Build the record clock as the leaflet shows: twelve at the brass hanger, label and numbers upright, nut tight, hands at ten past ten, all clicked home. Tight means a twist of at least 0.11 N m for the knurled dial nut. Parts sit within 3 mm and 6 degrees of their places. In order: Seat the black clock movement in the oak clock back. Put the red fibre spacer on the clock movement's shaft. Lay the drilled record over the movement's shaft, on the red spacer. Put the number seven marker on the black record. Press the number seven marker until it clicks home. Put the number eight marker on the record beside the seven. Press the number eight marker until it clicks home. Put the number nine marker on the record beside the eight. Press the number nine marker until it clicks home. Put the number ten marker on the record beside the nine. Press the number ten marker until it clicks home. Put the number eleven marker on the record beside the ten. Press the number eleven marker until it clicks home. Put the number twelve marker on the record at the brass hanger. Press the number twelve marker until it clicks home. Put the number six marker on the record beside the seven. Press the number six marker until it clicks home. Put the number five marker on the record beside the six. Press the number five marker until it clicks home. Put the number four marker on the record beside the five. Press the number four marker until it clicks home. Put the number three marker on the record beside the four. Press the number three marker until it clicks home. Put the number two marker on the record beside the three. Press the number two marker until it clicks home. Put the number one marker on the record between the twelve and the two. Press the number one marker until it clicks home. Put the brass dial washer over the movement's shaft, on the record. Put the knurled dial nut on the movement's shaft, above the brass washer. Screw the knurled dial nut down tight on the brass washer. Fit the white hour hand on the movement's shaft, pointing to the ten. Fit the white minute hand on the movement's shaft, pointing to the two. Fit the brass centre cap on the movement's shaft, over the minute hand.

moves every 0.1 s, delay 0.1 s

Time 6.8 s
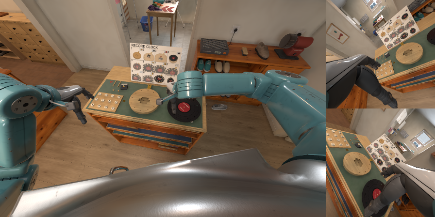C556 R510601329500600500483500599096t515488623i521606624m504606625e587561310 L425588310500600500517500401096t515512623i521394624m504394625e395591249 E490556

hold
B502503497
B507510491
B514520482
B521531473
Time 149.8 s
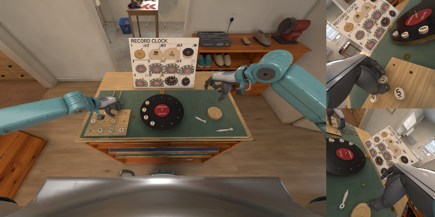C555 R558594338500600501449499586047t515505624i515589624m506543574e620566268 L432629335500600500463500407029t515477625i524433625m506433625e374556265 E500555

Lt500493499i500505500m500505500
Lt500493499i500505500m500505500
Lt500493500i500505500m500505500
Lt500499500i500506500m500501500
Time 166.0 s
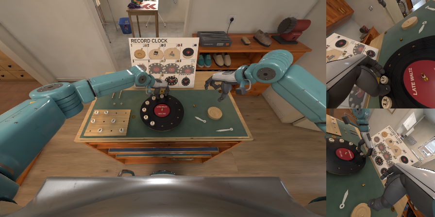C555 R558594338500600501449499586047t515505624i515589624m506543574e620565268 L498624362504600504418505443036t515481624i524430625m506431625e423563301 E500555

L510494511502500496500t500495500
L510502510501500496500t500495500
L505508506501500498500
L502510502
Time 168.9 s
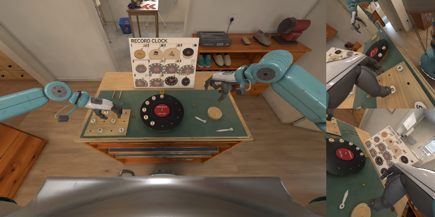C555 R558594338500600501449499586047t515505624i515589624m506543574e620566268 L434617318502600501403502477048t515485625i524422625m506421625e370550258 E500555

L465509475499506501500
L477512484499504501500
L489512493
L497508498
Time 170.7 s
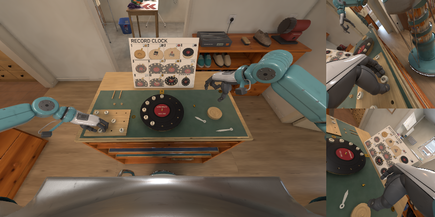C555 R558594338500600501449499586047t515505624i515589624m506543574e620566268 L419629308500600500401500486028t515476625i524433625m506433625e367549250 E500555

Lt500494500i500505500m500505500
Lt500494500i500505500m500505500
Lt500493499i500505500m500505500
Lt500497499i500501500m500501500
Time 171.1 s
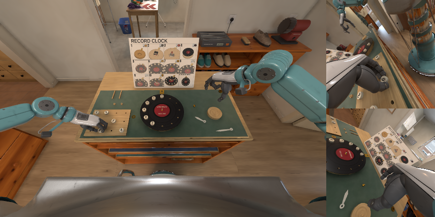C555 R558594338500600501449499586047t515505624i515589624m506543574e620566268 L419629308500600500401500486017t515471625i524439626m506439625e367549250 E500555

Lt500494498i499502499m500502499
Lt500493498i499503498
Lm500503499
L500500500t501493499i500504499
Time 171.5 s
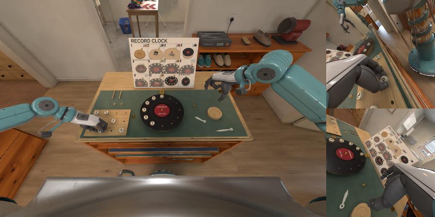C555 R558594338500600501449499586047t515505624i515589624m506543574e620566268 L419629308500600500401500486015t515470625i524440625m506439626e367549250 E500555

L500495500
L500489500
L500482500
L503478501
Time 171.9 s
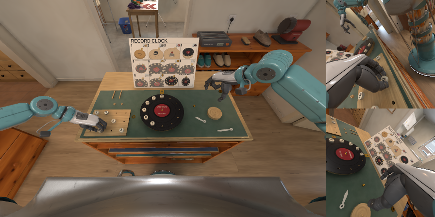C555 R558594338500600501449500586047t515505624i515589624m506543574e620566268 L419627308500600500401500486015t515469625i524440625m507439626e367549249 E500555

L515476502500497500500
L530478502500494500500
L543485503500491500500e503501512
L550493503500490500500e506505520
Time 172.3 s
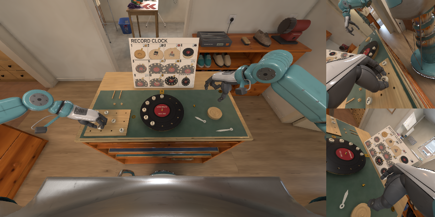C555 R558594338500600501449500586047t515505624i515589624m506543574e620566268 L425618308500600500402500481015t515469625i524440625m507439626e367546249 E500555

L552497503500489499500
L553499502500489499500
L553499502500489499500
L553499503500489500500
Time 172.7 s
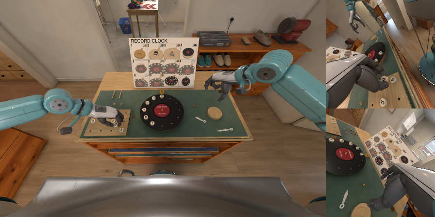C555 R558594338500600501449500586047t515505624i515589624m506543574e620565268 L446616309500600500406500467015t515469625i524440625m507439626e370550259 E500555

L552500503500489500500
L552500503500488499500
L553500503500488499500
L553500503500489500500
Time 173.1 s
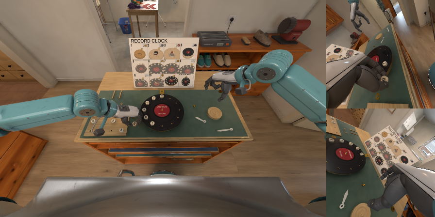C555 R558594338500600501449500586047t515505624i515589624m506543574e620565268 L468616311500600500412500452015t515469625i524440625m507439626e380559273 E500555

L551501504500489500500e544522532
L549503503500490500500e545520527
L540507502501492500500e539519519
L530510501501494499500e530517510
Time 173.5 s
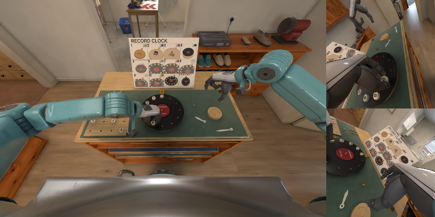C555 R558594338500600501449500586047t515505624i515589624m506543574e620565268 L490616312500600499421499439015t515469625i524440625m507439626e398569287 E500555

L516510500500496499500
L506509500
hold
hold
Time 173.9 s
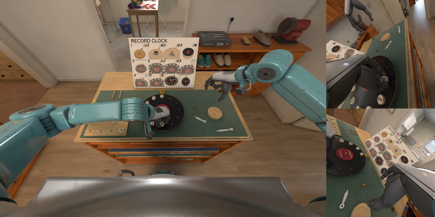C555 R558594338500600501449499586047t515505624i515589624m506543574e620565268 L498620312500600500425500434015t515469625i524440625m507439626e407574289 E500555

Lm500504498
hold
hold
hold
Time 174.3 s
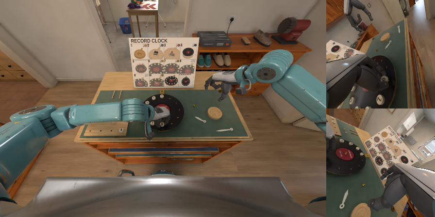C555 R558594338500600501449499586047t515505624i515589624m506543574e620565268 L498621312500600500425500434015t515470625i524440625m507440625e407574289 E500555

hold
L500503500502498501500
L500505501503496502500
L500506500
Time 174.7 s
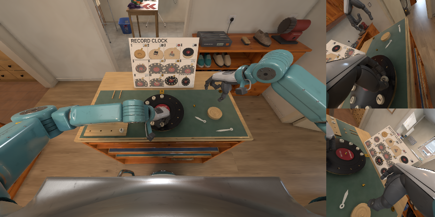C555 R558594338500600501449500586047t515505624i515589624m506543574e620565268 L498621313499600502426501433015t515470625i524440625m507440625e407575289 E500555

L500506500500498501500
L500507500500499500500
L500507500
hold
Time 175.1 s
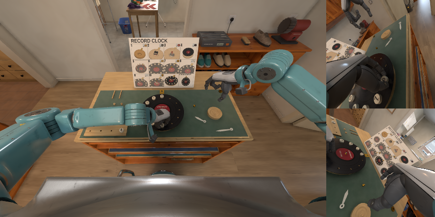C555 R558594338500600501449499586047t515505624i515589624m506543574e620565268 L498624313499600502428501431015t515470625i524440625m507440625e408577288 E500555

hold
Lt501495498i499502499m499502499
Lt500498500i500501500m500501500
Lt500501500i500499500m500499500
Lt500501500i500499500
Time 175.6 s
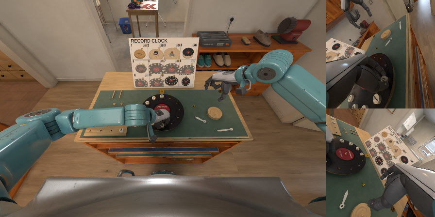C555 R558594338500600501449499586047t515505624i515589624m506543574e620565268 L498624313499600502428501431015t515470625i524440625m506440625e408577288 E500555

Lt500502500i500498500m500498500
Lt500502500i500497500m500497500
Lt500506500i500494500m500494500
L500501500t500507500i500493500m500493500
Lt500507499
